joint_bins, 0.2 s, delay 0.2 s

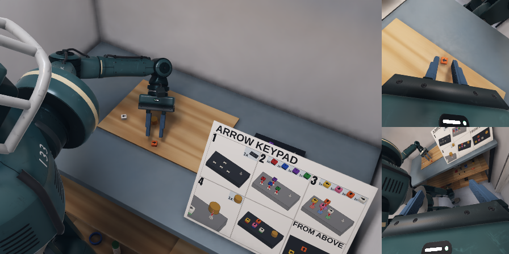R joints 38 72 -16 119 -47 81 -25, 344 -204 1179, -5 83 -55, 92 -17 -35, 110. L joints -52 48 46 79 104 -95 57, 134 528 847, 13 -66 -74, -98 -19 0, 31. Torso joints 453. Base. Camera 491 -307 1852, -19 65 -73, 95 30 2

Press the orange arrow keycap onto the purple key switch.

128 128 128 128 128 128 128 255 129 127 125 128 127 130 128 71 128 128 128 128
